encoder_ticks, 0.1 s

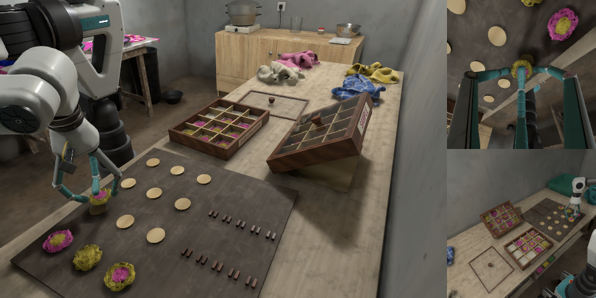R joints 102 75 -101 118 -79 86 23, 375 -264 53, -16 14 -98, -93 -34 11, 55, tips 0 -34 200, 32 18 200, 27 -15 166. Torso joints 267. Base. Camera 878 -475 472, -48 68 -56, 82 57 -1
3209,2901,898,3394,1145,3027,2305,55,0,-34,200,32,18,200,27,-15,166,267,0,0,2048

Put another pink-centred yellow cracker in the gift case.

3219,2809,920,3459,1126,3016,2465,39,0,-28,199,27,10,199,27,-16,166,267,0,0,2048
